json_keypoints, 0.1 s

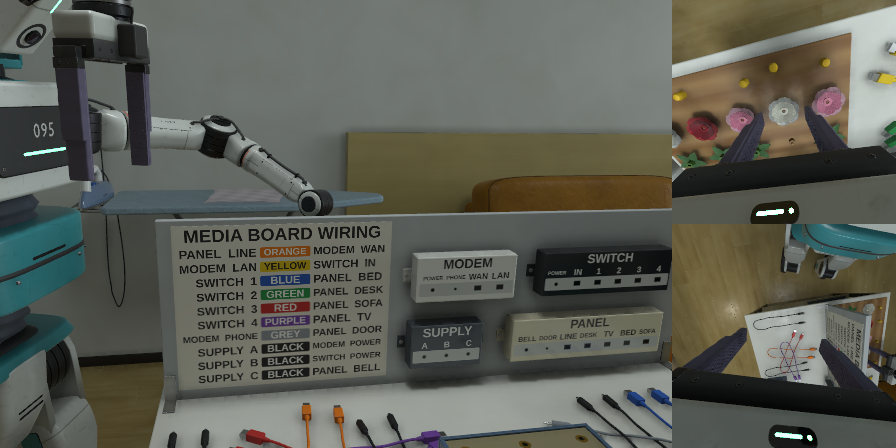R 341 -149 453, 0 0 -100, 0 100 0, 128. L 513 350 49, 4 -14 -99, 97 22 0, 72. Base. Camera 692 -777 538, -12 97 -23, 99 13 2
{"right": {"points": [341.2, -149.2, 572.7, 341.3, -223.2, 452.7, 341.2, -75.2, 452.7]}, "left": {"points": [508.2, 367.3, 168.0, 557.2, 360.3, 49.5, 467.9, 339.7, 49.3]}, "base": [0.0, 0.0, 0.000]}

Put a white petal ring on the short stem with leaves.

{"right": {"points": [341.5, -149.4, 572.6, 341.6, -223.4, 452.6, 341.5, -75.4, 452.6]}, "left": {"points": [508.0, 366.5, 151.7, 556.9, 359.6, 33.1, 467.6, 339.1, 32.9]}, "base": [0.0, 0.1, 0.000]}
